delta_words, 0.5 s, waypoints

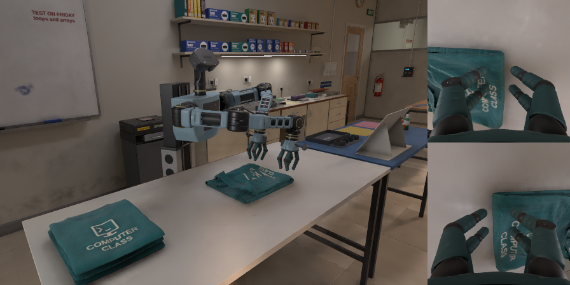R 348 494 1276, -14 98 -12, -75 -18 -64, 37, tips 18 -26 131, 19 26 131, -19 26 131, -19 -26 131. L 218 493 1429, -13 98 -11, 76 17 63, 37, tips 19 27 131, 19 -26 131, -19 -27 131, -19 26 131. Base. Camera 1346, -1 27 96, 100 3 0

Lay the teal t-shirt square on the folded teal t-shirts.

R left 4 down 45 near 1 tipaway 1 tipright 2 open 2t500500500i500501500m500501500r500500500 L left 4 down 46 near 2 tipaway 1 tipright 1 open 1t500501500i500500500m500499500r500501500 B500500500
